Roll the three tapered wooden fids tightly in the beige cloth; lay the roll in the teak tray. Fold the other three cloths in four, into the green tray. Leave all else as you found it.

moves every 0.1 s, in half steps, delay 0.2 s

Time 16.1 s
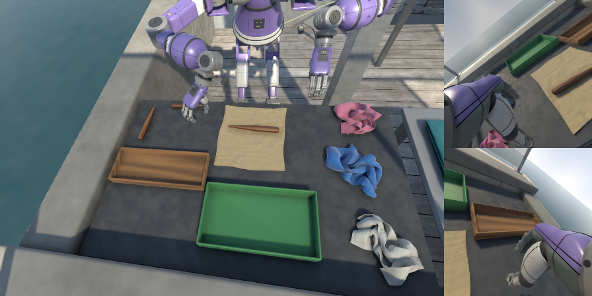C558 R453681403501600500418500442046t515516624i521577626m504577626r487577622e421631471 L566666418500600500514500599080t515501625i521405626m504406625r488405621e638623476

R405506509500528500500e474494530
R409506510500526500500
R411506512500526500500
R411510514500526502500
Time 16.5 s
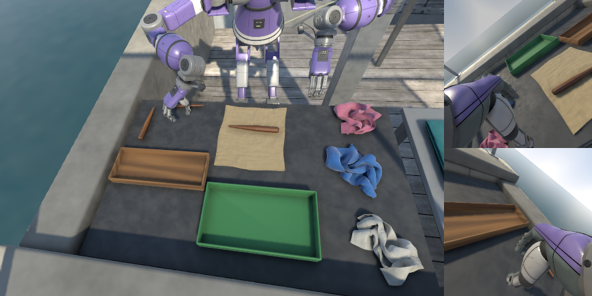C558 R433682405500600500408500461046t515516624i521577626m504577626r487577622e415631478 L566666418500600500514500599080t515501625i521405626m504406625r488405621e638622476

R407512511500526502500
R409512512500526500500
R411514514500526500500e489494515
R413520512500528500500
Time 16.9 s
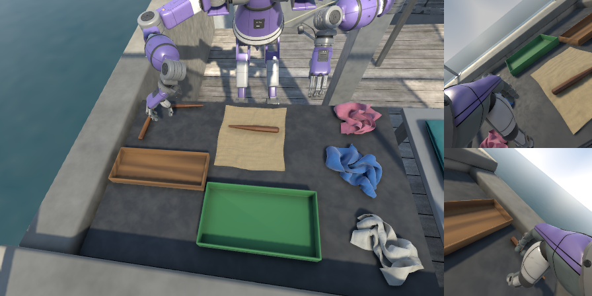C558 R414684408500600500402500480046t515516624i521577626m504577626r487577622e411632483 L566666418500600500514500599080t515501625i521405626m504406625r488405621e638622476

R413524510500532502500
R425534509500532502500
R443542506500530500500
R466544504500522500500
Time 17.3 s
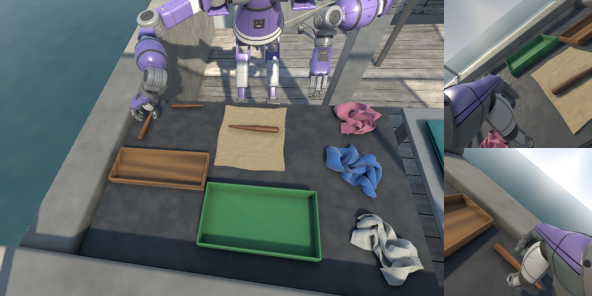C558 R397688410500600500400500499046t515516624i521577626m504577626r487577622e410632485 L566666418500600500514500599080t515501625i521405626m504406625r488405621e638623476

R484538501500512502500
R496522500500506502500
hold
hold
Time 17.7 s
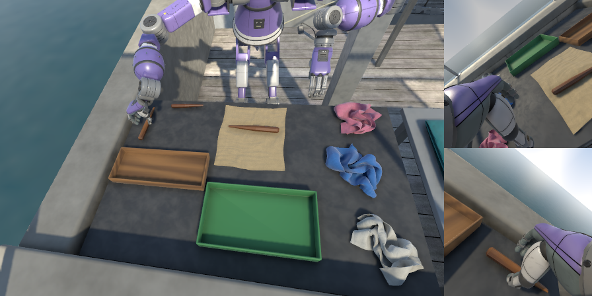C558 R388697411500600500401500515046t515516624i521577626m504577626r487577622e413636482 L566666418500600500514500599080t515501625i521405626m504406625r488405621e638623476

hold
R494504500500498500500
R488512499t500501500i500499500
R486522501500498500500
R490528501m500499500r500499500
